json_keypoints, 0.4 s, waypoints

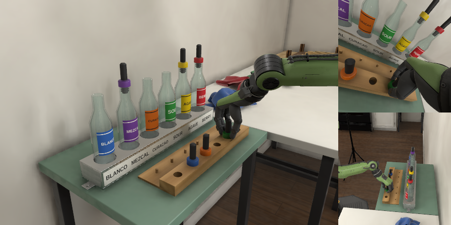R 388 -368 865, 0 0 -100, 79 -62 0, 22, tips 15 27 124, 21 64 125, 4 64 125, -13 58 121. Base. Camera 330 396 1237, 27 -88 -38, -96 -29 -1
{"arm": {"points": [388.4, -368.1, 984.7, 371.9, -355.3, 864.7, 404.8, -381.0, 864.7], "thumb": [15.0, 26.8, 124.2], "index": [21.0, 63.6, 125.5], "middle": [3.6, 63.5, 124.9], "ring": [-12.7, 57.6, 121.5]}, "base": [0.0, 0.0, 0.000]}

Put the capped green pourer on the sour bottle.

{"arm": {"points": [394.4, -368.4, 1039.4, 385.0, -358.6, 919.5, 403.7, -378.0, 919.4], "thumb": [16.0, 38.8, 121.2], "index": [20.4, 55.6, 123.4], "middle": [3.8, 59.7, 123.7], "ring": [-12.7, 57.4, 121.5]}, "base": [0.0, 0.0, 0.001]}
